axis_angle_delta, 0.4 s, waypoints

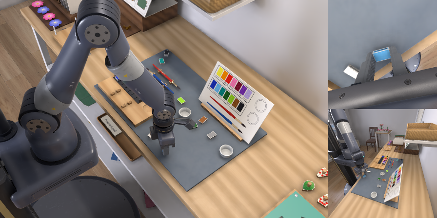R 362 -190 37, 0 0 -100, -39 -92 0, 29. Base. Camera -35 -754 1056, 37 53 -76, 81 -59 -1

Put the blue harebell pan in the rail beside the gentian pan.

position: 1.2 8.3 4.9; rotation: 0.00 -0.02 -1.00 16.3; gripper: 2.3
base: 0.0 0.0 0.0
